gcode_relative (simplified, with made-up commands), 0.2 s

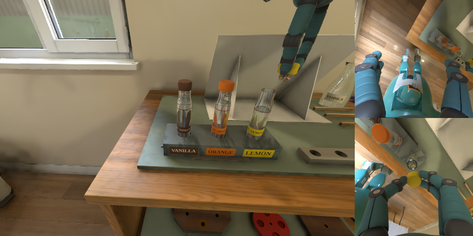R 345 -359 230, -1 -1 -100, 33 -94 0, 21, tips 0 -21 145, 12 17 146, -12 18 146. L 440 -21 424, 0 0 -100, 0 -100 0, 126, tips 0 75 145, 12 -74 147, -12 -74 147. Base. Head -27 31. Camera 187 -41 281, 76 -39 -51, -45 -89 0

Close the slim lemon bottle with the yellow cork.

T1 G91 G1 X0.0 Y0.0 Z0.0 A0.0 B0.0 C0.0 S6.4
